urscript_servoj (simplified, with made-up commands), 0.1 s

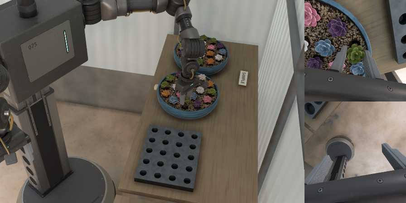R joints -29 141 36 98 -77 42 132, 482 -411 485, 0 0 -100, 0 -100 0, 110. L joints 89 60 -114 101 -65 -5 123, 455 448 109, 0 -1 -100, -13 -99 1, 35. Torso joints 825. Base. Camera 1128 -640 1289, -45 57 -69, 77 64 2
right: servoj([-0.5029, 2.4692, 0.6321, 1.7109, -1.3516, 0.7330, 2.3043])
right: rq_move(0)
left: servoj([1.5476, 1.0459, -1.9854, 1.7624, -1.1429, -0.0865, 2.1428])
left: rq_move(174)
set_torso([0.825])
set_base([0.000, 0.000, 0.0000])

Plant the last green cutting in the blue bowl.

right: servoj([-0.5027, 2.4684, 0.6317, 1.7112, -1.3516, 0.7327, 2.3038])
left: servoj([1.4947, 1.0301, -1.9874, 1.7264, -1.0960, -0.1073, 2.1286])
left: rq_move(176)
set_base([0.000, 0.000, -0.0001])
